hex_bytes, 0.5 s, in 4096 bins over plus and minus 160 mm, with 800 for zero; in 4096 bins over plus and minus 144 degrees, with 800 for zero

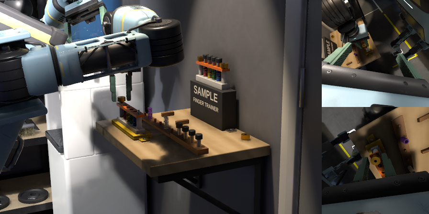R -121 358 1490, -1 100 -1, 98 1 21, 31. L -228 183 1614, 14 61 -78, -91 38 14, 110. Camera 443, -1 25 97, 100 2 0

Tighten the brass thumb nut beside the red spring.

8078027FE7FF7FA4FEB77800800800800800800000
